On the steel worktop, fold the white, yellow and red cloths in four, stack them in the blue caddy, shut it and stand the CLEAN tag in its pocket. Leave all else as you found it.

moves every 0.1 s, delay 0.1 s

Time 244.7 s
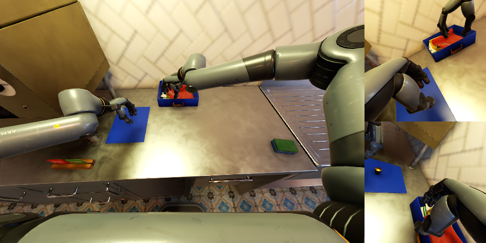C551 R482598374490599508421487560045t517516624i526577625m506578625r485578621e576524307 L443603335526597502502501400030t517477624i526430624m506430624r487460567e376529242 E500552

R482502493500494500500 L495502484500500497500e530431498
R482502494500495500500 L496504482498501497500e530446500
R480502494500495500500 L492503482499500497500e520468493
R474503491500493500500 L488503478500499497500e511483484
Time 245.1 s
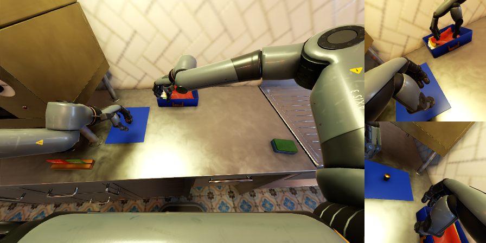C551 R473599371490599507416488553046t517516624i526578625m506578625r485578621e570525308 L440604327529596501502501400030t517477624i526430624m506430624r487460567e386507240 E500552

R468503488500491499500 L484503472500499496500e504493475
R466503487500490499500 L484504470500499495500e499502468
R468504488500490500500 L485504471499499495500
R470504489499491500500 L485504473499499496500
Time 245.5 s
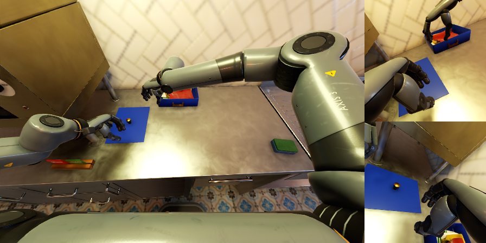C551 R461600366490599505410489542046t517516624i526578625m506578625r485578621e563528311 L435606317534594502503501400030t517477624i526430624m506430624r487460567e388505231 E500552

R470503490500492500500 L486504475500499496500
R468504489500491500500 L482504475500500496500
R465506489500490500500e470515501 L476504474499500497500e509519456
R464508490500491500500 L468504476499499497500e512519459
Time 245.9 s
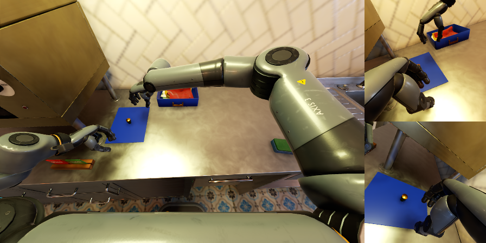C551 R447602361490599503405490529046t517516624i526578625m506578625r485578621e553535312 L427607305539592502504501400030t517477624i526430624m506430624r487460567e388512212 E500552

R465509492500492500500 L460504481e512513469
R468511494500493500500 L455503485500500499500e511498487
R472513495500494500500 L453503489e507489500
R478515496501495500500 L455504493e501493504
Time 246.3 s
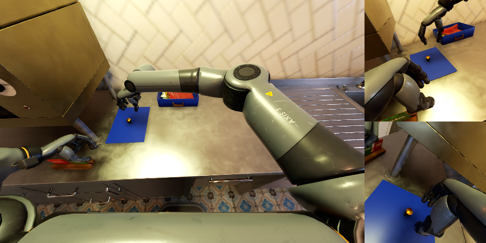C551 R433607358490600501402490517046t517516624i526578625m506578625r485578621e538543311 L410608297541591502505500400030t517477624i526430624m506430624r487460567e393517199 E500552

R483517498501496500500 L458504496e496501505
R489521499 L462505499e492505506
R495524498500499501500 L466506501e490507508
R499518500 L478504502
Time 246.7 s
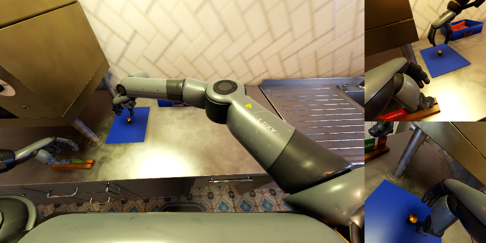C551 R426617357490600501401490512046t517516624i526578625m506578625r485578621e527552306 L390611296541591502505500400030t517477624i526430624m506430624r487460567e391518202 E500552

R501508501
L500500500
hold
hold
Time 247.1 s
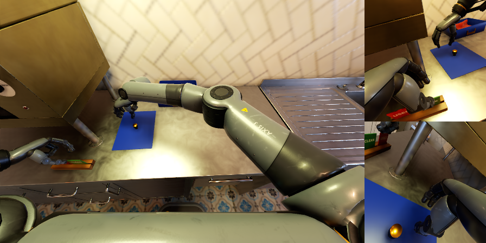C551 R426619357490599501401490512046t517516624i526578625m506578625r485578621e526554306 L388611296541591502505500400030t517477624i526430624m506430624r487460567e390518203 E500552

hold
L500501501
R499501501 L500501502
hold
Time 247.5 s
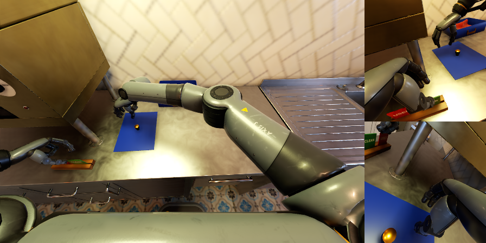C551 R426619357490599501401490512046t517516624i526578625m506578625r485578621e526554306 L388612297541591502505500400030t517477624i526430624m506430624r487460567e390518203 E500552

R500500500 L500500500
hold
hold
R511499492500499500500
R521500484
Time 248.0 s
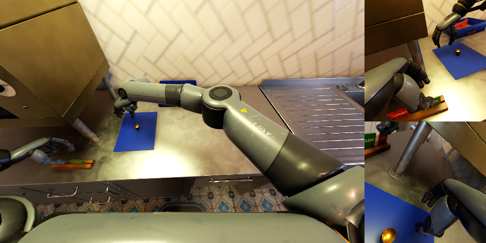C551 R428619356490599501401490512046t517516624i526578625m506578625r485578621e529553307 L388612297541591502505500400030t517477624i526430624m506430624r487460567e390518203 E500552

R525501482500498500500
R524502482
R519504485
R513507489499499500500
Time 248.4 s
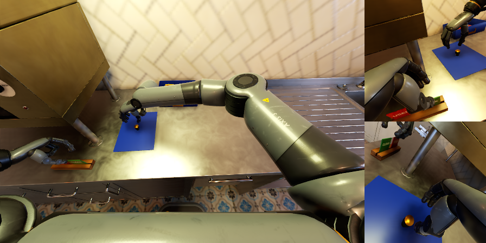C551 R436620349489599501401489510046t517516624i526578625m506578625r485578621e541549311 L387612297541591502505500400030t517477624i526430624m506430624r487460567e389518203 E500552

R507511493e506499501
R504514497e500503500
R501514498
R501514499
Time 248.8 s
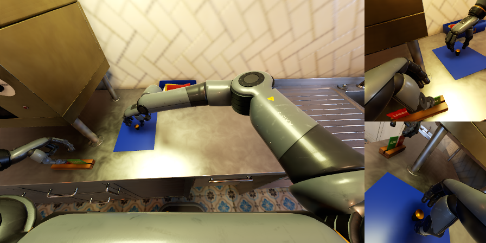C551 R439625347490599501401489509046t517516624i526578625m506578625r485578621e545548312 L388612297541591502505500400030t517477624i526430624m506430624r487460567e390518203 E500552

R500509500
hold
R500500500
Rt500503500i500497500m500497500r500497500
Rt500505500i500495500m500495500r500495500
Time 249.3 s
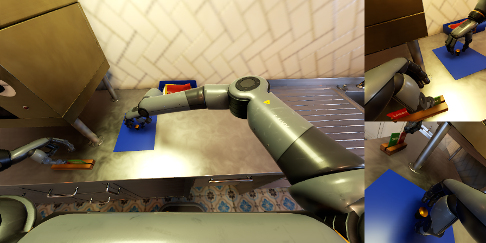C551 R439628346490599501401490509045t517516624i526578625m506578625r485578621e544551311 L388612297541591502505500400030t517477624i526430624m506430624r487460567e390518203 E500552

Ri500495500m500495500r501494500
Rt500504500i499494500m500495500r501494500
Rt500504500i499494500m500495500r501494500
Rt500504500i499494500m500495500r501494500
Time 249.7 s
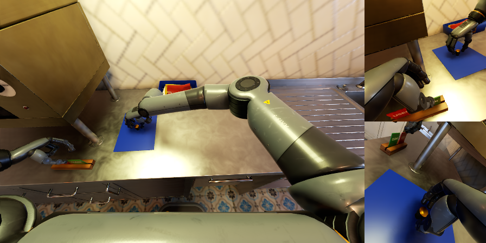C551 R439628346490599501401490509035t517520624i526572625m506572625r485572621e544551311 L388612297541591502505500400030t517477624i526430624m506430624r487460567e390518203 E500552

Rt500505500i499494500m500495500r501494499
Rt500505500i499494500m500495500r501494499
Rt500505500i499494500m500495500r501494500
Rt500505500i500498500m500495500
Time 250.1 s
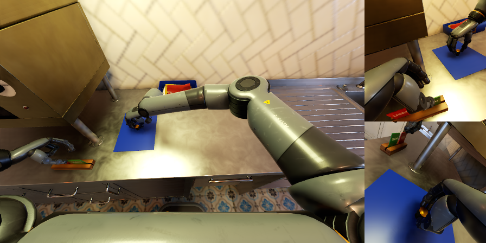C551 R439628346490599501401490509022t517526624i525564625m506565625r486563621e544551311 L388612297541591502505500400030t517477624i526430624m506430624r487460567e390518203 E500552

Rt500501500m500495500r500495500
Rm500495500r500494500
Ri500499499m500497500r500495500
Rt501514496i499491497m500497498r500498500
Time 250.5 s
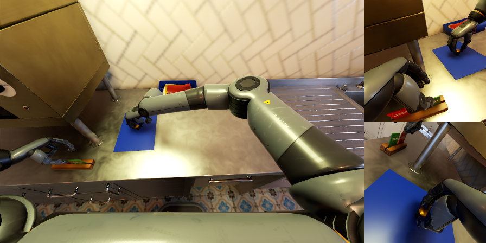C551 R439628346490599501401489509019t517527624i525564625m506561625r486558621e544551312 L388612297541591502505500400030t517477624i526430624m506430624r487460567e390518203 E500552

Rt502525492i499485495m500495497
hold
Rt503523492i499485495m500494497
Rt503525491i499483494m500493497
Rt504528489i498481493m500492496
Rt504530488i498480493m500491496
hold
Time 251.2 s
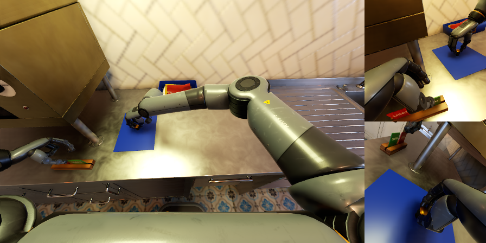C551 R439628346490599501401490509014t516531623i525563625m506560624r487556621e544551311 L388612297541591502505500400030t517477624i526430624m506430624r487460567e390518203 E500552

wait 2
R501481500
R501463501
R503459504501503500500e508470501
R507465506500507499500
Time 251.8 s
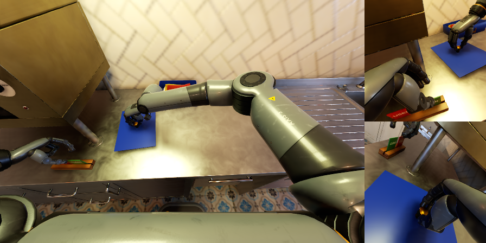C551 R440621347490599501401490509014t515531623i525563625m506560624r487556621e546547312 L388612297541591502505500400030t517477624i526430624m506430624r487460567e390518203 E500552

R512473510500511499500
R515480514500515500500
R517486517500517501500
R518488518500518500500t507530488
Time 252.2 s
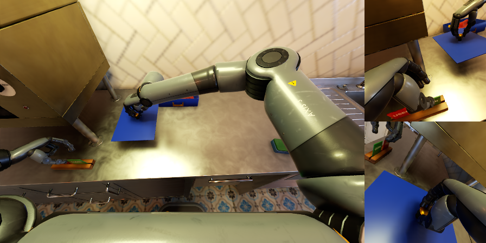C551 R445608352490599503405490528014t515531623i525563625m506560624r487556621e551531311 L388612297541591502505500400030t517477624i526430624m506430624r487460567e390518203 E500552

R519489517500519500500
R519488516500519500500
R519489517500519500500
R519489518500519500500
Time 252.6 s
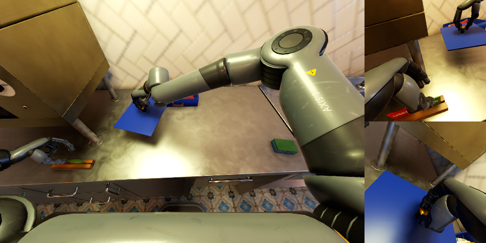C551 R452604359491599505414490551014t515531623i525563625m506560624r487556621e555526310 L388612297541591502505500400030t517477624i526430624m506430624r487460567e390518203 E500552

R518489517500519500500e509497499
R519489518500519500500e507494498
R520491520500519500500
R521493523500519500500
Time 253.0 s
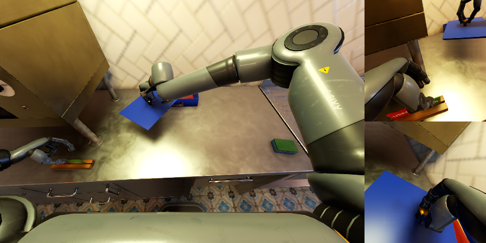C551 R460599367493599507433490573014t515531623i525563625m506560624r487556621e559525310 L388612297541591502505500400030t517477624i526430624m506430624r487460567e390518203 E500552

R523495528500518499500
R525497532500518499500
R526499534500519500500
R526500536501519500500t507530488i498480492e494504501
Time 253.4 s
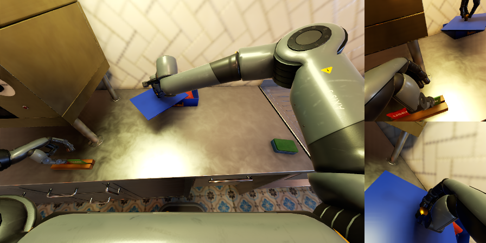C551 R471597379496600509456490589014t515531623i525563625m506560624r487556621e560526310 L388612297541591502505500400030t517477624i526430624m506430624r487460567e390518203 E500552

R527500536501519499500e491506502
R527499536501519499500e490508502
R526500536500518500500e487510502
R526501536500518500500e483512502
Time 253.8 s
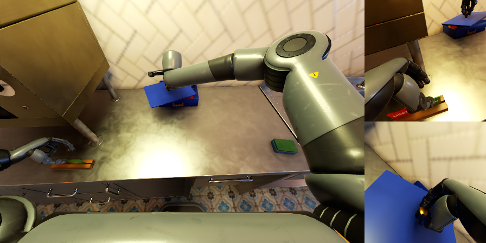C551 R483598395499600510483490598014t516531623i525563625m506560624r487556621e557529311 L388612297541591502505500400030t517477624i526430624m506430624r487460567e390518203 E500552

R523503533501516500500e482516502
R518507529501513499500e479520500
R512512523501508499500e477523501
R506515517501504500500e480521499
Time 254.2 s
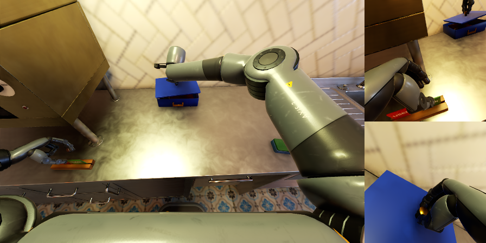C551 R493600411501600509509491599014t516531623i525563625m506560624r487556621e546539312 L388611297541591502505500400030t517477624i526430624m506430624r487460567e390518203 E500552

R502510508501502500500
R500503502
hold
hold
